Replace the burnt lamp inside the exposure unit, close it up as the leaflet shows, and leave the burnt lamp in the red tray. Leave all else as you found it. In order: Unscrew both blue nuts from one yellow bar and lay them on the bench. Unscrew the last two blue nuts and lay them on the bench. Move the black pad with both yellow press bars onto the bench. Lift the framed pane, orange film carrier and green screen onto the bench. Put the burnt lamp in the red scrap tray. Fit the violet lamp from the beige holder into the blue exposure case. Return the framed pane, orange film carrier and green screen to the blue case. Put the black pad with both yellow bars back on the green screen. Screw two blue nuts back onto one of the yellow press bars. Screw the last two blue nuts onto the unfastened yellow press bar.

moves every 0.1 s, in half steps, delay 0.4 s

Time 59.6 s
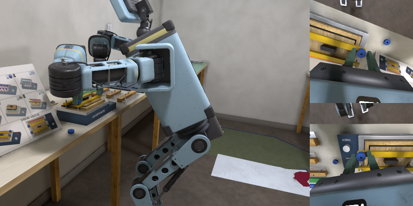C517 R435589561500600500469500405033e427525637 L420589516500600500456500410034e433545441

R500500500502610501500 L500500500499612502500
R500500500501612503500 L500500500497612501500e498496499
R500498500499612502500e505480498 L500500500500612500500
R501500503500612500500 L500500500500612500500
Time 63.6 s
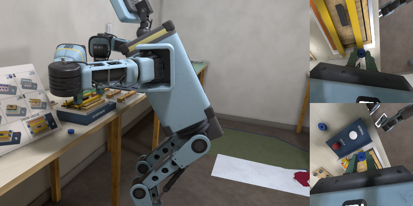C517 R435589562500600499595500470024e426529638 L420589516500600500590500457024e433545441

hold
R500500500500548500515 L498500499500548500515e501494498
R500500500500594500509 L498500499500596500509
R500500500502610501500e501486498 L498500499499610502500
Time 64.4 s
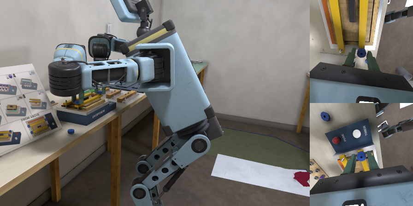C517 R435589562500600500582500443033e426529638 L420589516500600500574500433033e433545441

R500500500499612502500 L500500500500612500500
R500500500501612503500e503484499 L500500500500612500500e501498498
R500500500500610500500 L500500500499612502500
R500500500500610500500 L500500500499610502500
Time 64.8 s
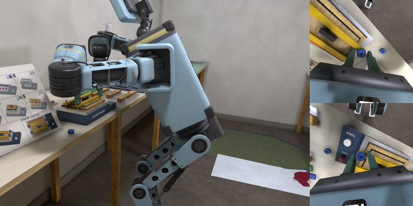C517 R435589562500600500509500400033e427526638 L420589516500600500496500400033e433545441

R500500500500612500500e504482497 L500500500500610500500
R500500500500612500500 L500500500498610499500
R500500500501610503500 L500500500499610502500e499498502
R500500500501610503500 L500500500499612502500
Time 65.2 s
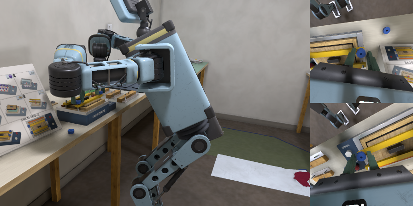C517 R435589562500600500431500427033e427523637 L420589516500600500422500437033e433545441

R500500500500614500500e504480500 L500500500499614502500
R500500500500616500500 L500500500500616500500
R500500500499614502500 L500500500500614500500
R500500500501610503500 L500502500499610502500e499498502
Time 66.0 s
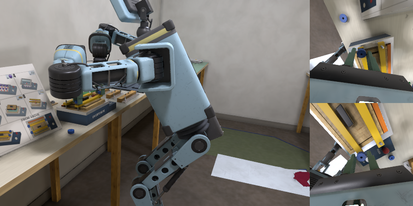C517 R435589562500600500447500585033e429515636 L420589516500600500459500591033e433546441

R500500500500612500500 L500500500499612502500
R500500500502592501487 L500500500500594500487
R502500501500508500500 L500500500500508500500e499496502
R500500500498424499500 L500500500500424500500e499492502
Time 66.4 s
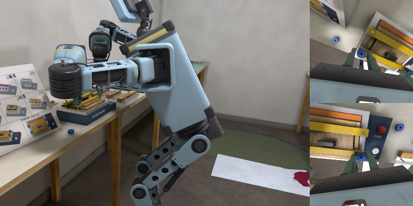C517 R435589562500600500519500598033e430510635 L420589516500600500532500595033e433546441

R500500500500388500500 L500500500500388500500
R500500500500382500500 L500500500500382500492
R502500501501386498492e494520508 L500500500501386498500
R502500501501388498500 L500500500501388498500
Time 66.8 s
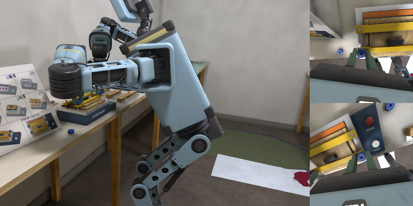C517 R435589562500600500530500596026e431510635 L420589516500600500542500591026e433546441

R502500501501388498500 L500500500500390500500e500494496
R502500501501390498500e495516504 L500500500502390501500
R502500501501390498500 L500500500502388501500
R501500503501388498500 L500500500502388501500
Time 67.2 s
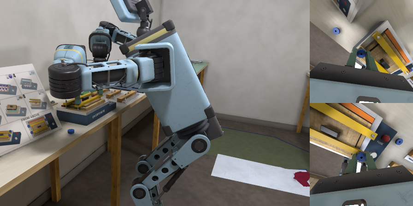C517 R435589561500600500445500584026e429515636 L420589516500600500457500590026e433546441

R501500503501388498500 L500500500502390501500
R499500502501390498500e497514501 L500500500502390501500
R499500502502390496500 L500500500500388500500e500494500
R499500502502390496500 L500500500501388498500
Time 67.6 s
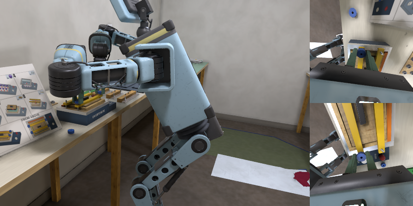C517 R435589561499600500401499514026e428519637 L420589516500600500404500527026e433546441

R499500502501388498500 L500500500502390501500
R499500502501388498500 L500500500500390500500
R499500502501390498500e497510501 L500500500501390498500e500494500
R500500500501390498500 L500500500503388499500
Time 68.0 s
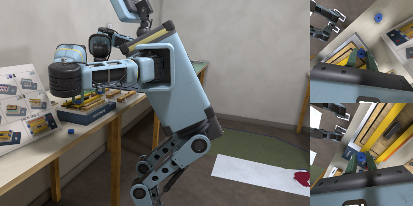C517 R435589562500600500424499435026e427522637 L420589516500600500416500445026e433545441

R500500500501388498500 L500500500503388499500
R500500500501388498500e497512501 L500500500501390498500
R500498500501390498500 L500498500502390501500
R500498500501390498500 L500498500502388501500e501494498
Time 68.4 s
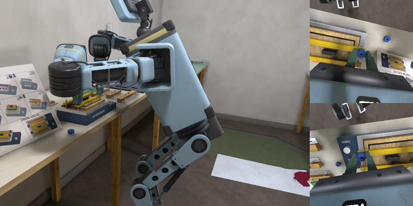C517 R435589562500600499499499400026e427526638 L420589516500600500486500401026e433545441

R498498499500390500500e499504497 L500498500503388499500
R500498500500388500500 L500498500503390499500
R500498500500400500500 L500498500500400500500
R500500500500442500500 L500498500500440500500
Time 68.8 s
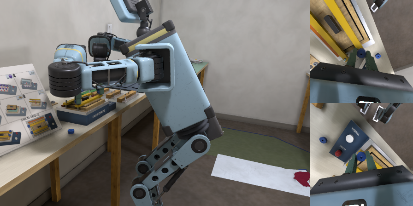C517 R435588562500600500574500433026e426529638 L420589516500600500565500424026e433545441

R500500500500480500500 L500500500
hold
L500500500
R500496500 L500496500
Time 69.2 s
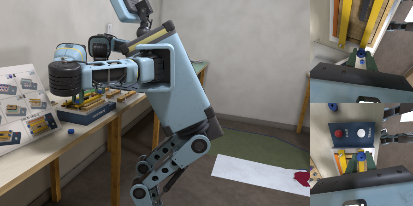C517 R435588562500600500600500494026e426531638 L420589516500600500598500482026e433544441

R500480504500502500500 L501482498
R501468519500506500500 L503472490500502500500
R508482554500514500500 L511478465498510499500
R510502584500520500500e530496585 L517490441498518499500
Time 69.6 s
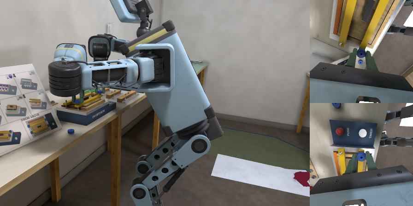C517 R435587562500600500600500496026e426530638 L420588516500600500598500482026e433544441

R513510601500524500500e542500601 L519512433500520500500
R512512603500524500500e549510605 L519536438500518500500e562508446
R512522599501522498500e557522598 L511562461
R509540586501520498500e555528581 L502578488
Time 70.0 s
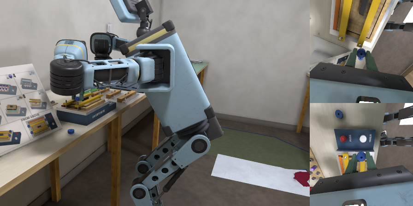C517 R436584573500600500599500487026e430528649 L422584509500600500597500475026e438542435

R506572553501512498500e532542546 L501584498
R501590519e508550511 L500576500
R502584501502502501500 L498558499
R501566498 L498542499
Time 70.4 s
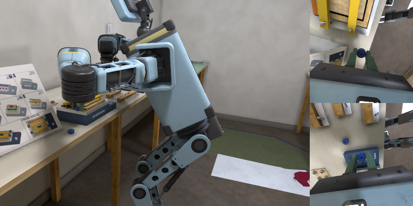C517 R439592596500600499595500469026e442533671 L425599500500600500595500467026e448547427

R500544500 L500526500500502500500
R500526500 L500516500
R500516500 L500510500500500500500
R500512500 L500508500
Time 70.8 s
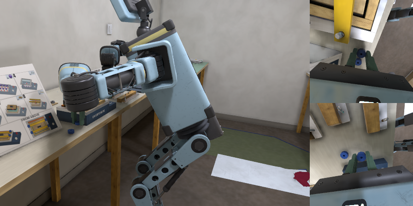C517 R439608596500600501595500467026e443543672 L425610500500600500595500467026e449552427

hold
hold
R500498500500500500514 L500500500500500500515
R500500500500500500512 L500502500500500500512
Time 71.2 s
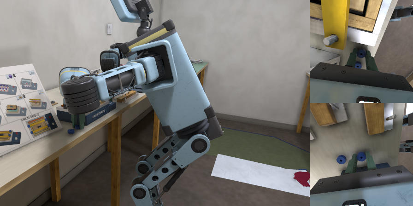C517 R439612597500600500595500467026e443546672 L425613500500600500594500467026e449554427

R500500500
L500500500
hold
R500486500 L500488500
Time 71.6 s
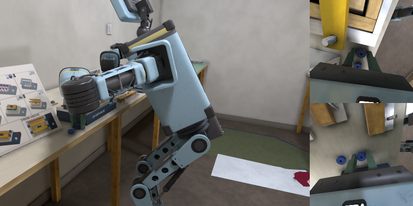C517 R439612597500600500595500467038e443546672 L425613500500600500594500467038e449554427

R500464500 L500470500
R500436500500506500500 L500448500
R500410500500518500500e502444501 L500430500
R497396492500532500500e497434492 L497422501500516500500
R492396480500544500504e491436482 L496422500500538500503
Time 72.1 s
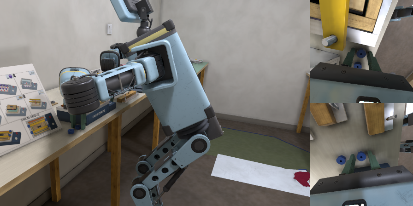C517 R439610597500600500595500467038e443544672 L425611500500600500594500467038e449553427

R484414453500556500500e474442455 L491436500500558500500e495480502
R475442422500568500504e457452423 L488456501500572500504e492478507
R470468401500574500500e447464403 L487472500498576499500
R468484393500574500503e451474395 L485476499498576499500
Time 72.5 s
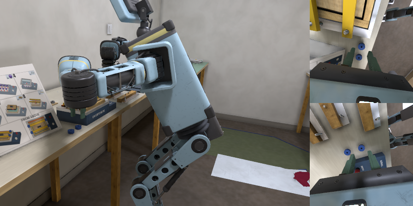C517 R438590595500600500587500451038e442531671 L424596500500600500591500458038e448546427

R466492392500572500500e459480393 L486478502500578500500
R466498392500572500503e468484393 L487480500500578500503
R468498393499572502500e477486393 L487482500500576500500
R467496395499572502500e487482396 L487482500499570502500
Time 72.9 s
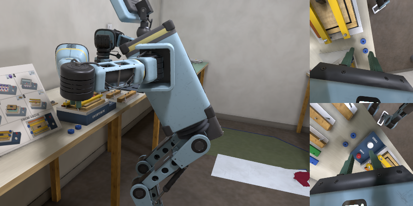C517 R433578577500600500551500414049e432522651 L422586500500600500557500418043e446542428

R471502408499562502500e492494412 L491486500499558502500
R476510429499548502500e496502430 L493490501500544500500
R485518459499530502500 L495494502500530500500
R492520485499512502503 L497496501500518500500
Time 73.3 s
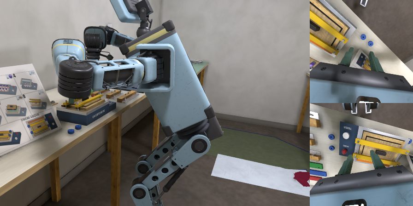C517 R426577554501600500498500400052e427518627 L419582500500600500501500400046e444541429

R496518498 L499496502500510500500
R499512502 L499498502500508500500
R500506500
hold
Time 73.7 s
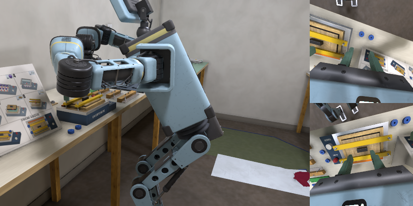C517 R422579540501600501467501405054e426519616 L417580500500600500471500404046e444541430

hold
R500504500
R499518502
R498534504
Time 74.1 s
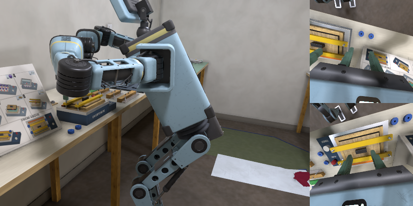C517 R421581540500600500467500405055e426520616 L417579501500600500467500406046e444541430

R495542504
R495542504
R496532503
R499518502
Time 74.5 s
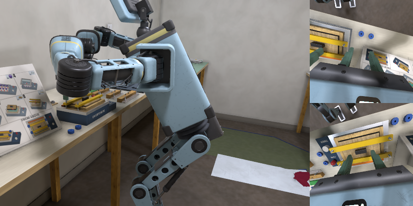C517 R421584540500600500468500405055e425522617 L417579501500600500467500406046e444541430

R500508500
hold
hold
R500500500500500500477
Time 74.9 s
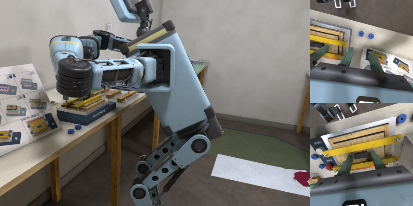C517 R420592541500600500467500405055e424526617 L417579501500600500467500406046e444541430

hold
hold
hold
hold
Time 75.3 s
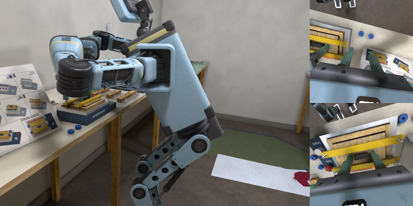C517 R420593541500600500467500405052e424526617 L417579501500600500467500406046e444541430

hold
R500500500500500500490
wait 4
R500484500
R500468500
R498458499
R497456501
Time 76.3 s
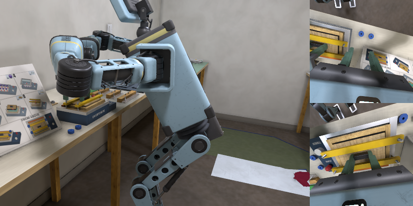C517 R421592541500600500467500405039e424526617 L417579501500600500467500406046e444541430

R486456502
R470464505
R444482512
R421498517e499502502
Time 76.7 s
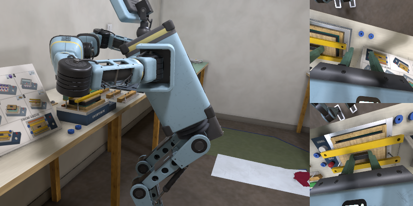C517 R420583541500600500468500405039e425522617 L417579501500600500467500406046e444541430

R411506519 L498500499
R410506516
R412506517
R414508518
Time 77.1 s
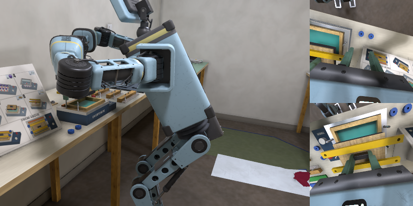C517 R406581544500600500468500405039e425521618 L417579501500600500467500406046e444541430

R425522515
R440542512
R465558507
R488568501
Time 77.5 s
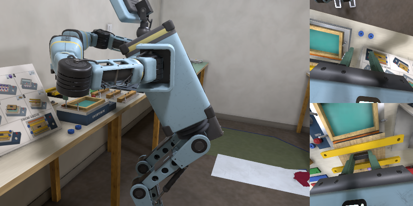C517 R389582548501600500467500405039e425525616 L417579501500600500467500406046e444541430

R498570499
R501562498
R501544498
R500526500
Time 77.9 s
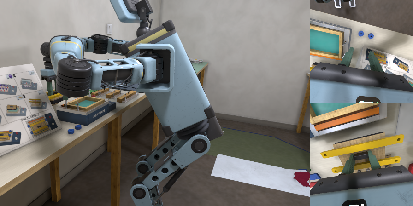C517 R380595550500600500467500405039e424533612 L417579501500600500467500406046e444541430

R502516501
R503510499
R500504500
hold
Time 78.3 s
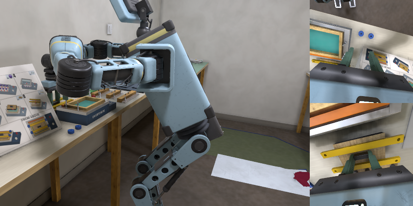C517 R380606550500600500467500405039e423539612 L417579501500600500467500406046e444541430

hold
hold
R500498500500500500515 L502500501500500500508
hold
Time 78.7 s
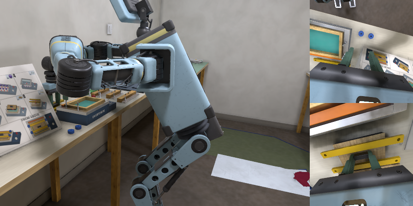C517 R380607550500600500467500405039e423540612 L417579501500600500467500406046e444541430

L500500500
hold
R500490500 L500500500500508500500
R500468500 L500498500500524500500
R510446507500514500500 L500496500500544500500
